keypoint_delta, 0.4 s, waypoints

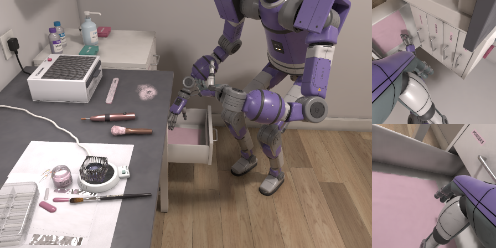R -15 1011 1469, 1 100 0, -62 1 -78, 96, tips 15 -12 123, 21 106 124, 4 106 125, -13 107 122. L 86 566 1171, -17 -44 88, 44 -84 -33, 96, tips 15 12 123, 21 -106 124, 4 -106 125, -13 -107 122. Camera 1315, 1 57 82, 100 -3 0

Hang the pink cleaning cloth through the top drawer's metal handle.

R499536499499501500500500500 L500534499500502503500502501
